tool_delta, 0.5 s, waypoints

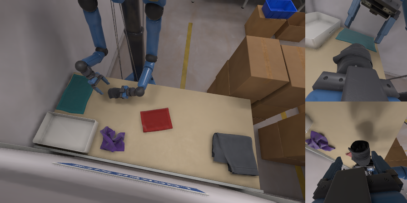R -365 968 556, 49 83 -28, 31 13 94, 92. L -303 1023 545, -94 31 13, 10 -10 99, 9. Base. Camera 1186, 0 91 42, 100 0 0

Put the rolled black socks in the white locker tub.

R507515508505512486500 L494499502499495497497 B500500500
